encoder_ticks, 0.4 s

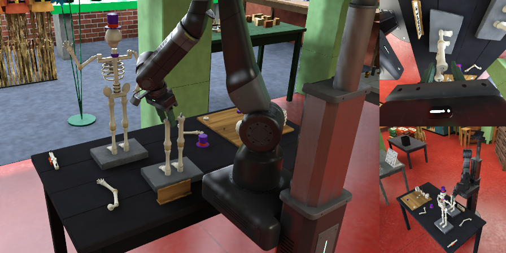R joints -39 28 112 -22 53 135, 398 112 248, 5 -34 -94, 99 17 0, 41. Torso joints 524. Base. Camera -631 731 814, 74 -51 -44, -56 -83 3
1602,2363,3319,1799,2652,3581,41,524,0,0,2048

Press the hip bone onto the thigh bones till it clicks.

1645,2304,3291,1835,2727,3456,41,524,0,0,2048
